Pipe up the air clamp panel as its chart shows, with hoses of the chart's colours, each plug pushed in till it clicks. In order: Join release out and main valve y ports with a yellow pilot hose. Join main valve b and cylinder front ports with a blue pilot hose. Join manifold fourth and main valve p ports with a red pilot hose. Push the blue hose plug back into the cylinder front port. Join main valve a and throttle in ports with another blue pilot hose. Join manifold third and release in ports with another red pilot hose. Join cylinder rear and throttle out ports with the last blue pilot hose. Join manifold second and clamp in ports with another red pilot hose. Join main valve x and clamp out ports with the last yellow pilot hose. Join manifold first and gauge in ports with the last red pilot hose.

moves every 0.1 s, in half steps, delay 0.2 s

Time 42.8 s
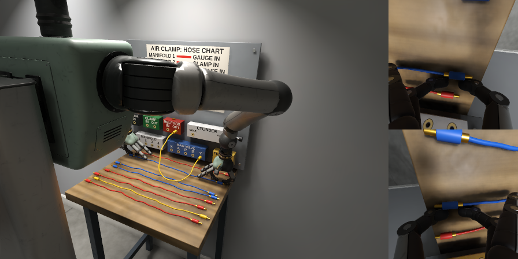C522 R539653463495599512410490542016t500483628i523601630m500516630r477602629e559534398 L423651524517598512410510542016t500518629i523397629m500484630r477398629e352538495

R489500476 L487500464
R488500479t500499502 L487500464
R491498482 L487496468
R494486487 L491484482
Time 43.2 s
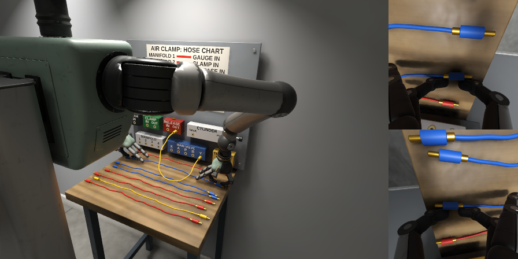C522 R537653459494599512410489542015t500483628i523601630m500516630r477602629e560535395 L420651517517598512410510542016t500518629i523397629m500484630r477398629e347538493

R497470493500504500500 L498470492500498500500e499482503
R494456496500520500500 L501460493497484499500
R492454493498538501500t500500499 L501456488496468500500
R488456493496556502500 L500456482494452501500
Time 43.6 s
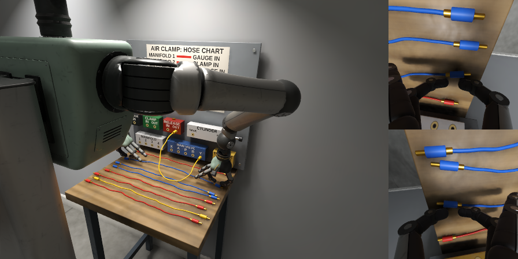C522 R536649457494599513411489544016t500482630i523601630m500516630r477602629e561533392 L419647513516598512409510541016t500518629i523397629m500484630r477398629e344536493

R485464492497568504500e500494500 L502462481493440499500
R490478494497572504500e498498505 L503476488491434500500
R496488497495572504500e496504511 L501488493491434500500
R497496499495574504500e495508513 L501496497491432500500
